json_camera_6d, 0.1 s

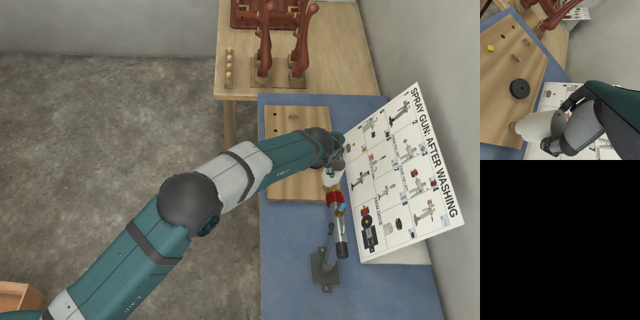R 255 9 1051, 30 63 72, 40 -76 51, 30, tips 15 14 125, 15 75 125, 6 43 64. Base. Camera 1831, 2 -55 -83
{"arm": {"position": [0.255, 0.009, 1.051], "rotation": [-0.869, -0.135, 0.476, 0.398, -0.764, 0.509], "gripper": 0.030, "thumb": [0.015, 0.014, 0.125], "index": [0.015, 0.075, 0.125], "middle": [0.006, 0.043, 0.064]}, "base": [0.000, 0.000, 0.000]}

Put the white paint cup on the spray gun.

{"arm": {"position": [0.264, -0.005, 0.996], "rotation": [-0.853, -0.156, 0.499, 0.422, -0.769, 0.481], "gripper": 0.015, "thumb": [0.015, 0.026, 0.123], "index": [0.016, 0.063, 0.123], "middle": [0.006, 0.044, 0.063]}, "base": [0.000, 0.000, 0.000]}
